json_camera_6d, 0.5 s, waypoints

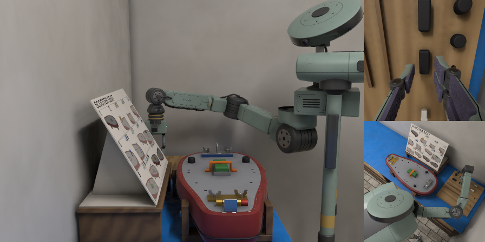R -104 141 1624, 2 99 14, -100 1 4, 31. Base. Camera 451, -2 -99 -15
{"arm": {"position": [-0.104, 0.141, 1.624], "rotation": [-0.034, 0.145, -0.989, -0.999, 0.013, 0.036], "gripper": 0.031}, "base": [0.000, 0.000, 0.000]}

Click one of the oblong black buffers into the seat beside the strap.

{"arm": {"position": [-0.104, 0.178, 1.629], "rotation": [-0.034, 0.148, -0.988, -0.999, 0.009, 0.036], "gripper": 0.031}, "base": [0.000, 0.000, 0.000]}
